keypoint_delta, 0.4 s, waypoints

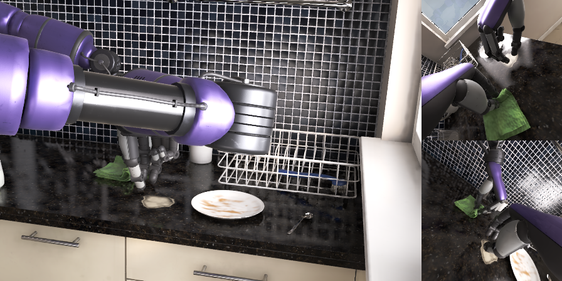R -166 548 1525, 6 98 17, 31 -18 93, 23, tips 26 57 218, 41 106 219, 11 106 219, -17 70 115, -37 68 104. L -209 579 1714, -7 100 2, -92 -7 39, 2, tips 26 -63 219, 42 -90 220, 10 -92 220, -17 -71 107, -37 -70 96. Camera 614, 1 27 96, 100 -4 0

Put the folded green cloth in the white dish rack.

R500500500t500499500i500501500m500500500r500501499l500500500 L495472502505501499497500502t503472491i497512495m500511494r499499493l500498494
